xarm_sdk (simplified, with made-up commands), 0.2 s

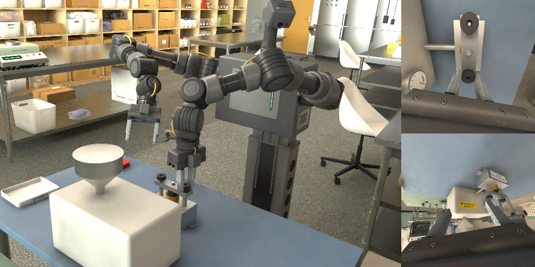R 560 -192 1043, 61 41 -68, -62 78 -8, 80. L 620 50 973, 0 0 -100, -98 22 0, 29. Base. Camera 1436 659 1516, -77 -53 -34, -58 81 5
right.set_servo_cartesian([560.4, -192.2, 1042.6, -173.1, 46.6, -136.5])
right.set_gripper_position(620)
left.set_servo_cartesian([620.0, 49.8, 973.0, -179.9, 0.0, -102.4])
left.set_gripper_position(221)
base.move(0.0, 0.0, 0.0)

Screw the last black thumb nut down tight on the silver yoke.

right.set_servo_cartesian([560.3, -192.2, 1042.7, -173.1, 46.6, -136.4])
left.set_servo_cartesian([621.4, 49.4, 972.8, -179.3, 0.2, -132.4])
left.set_gripper_position(152)
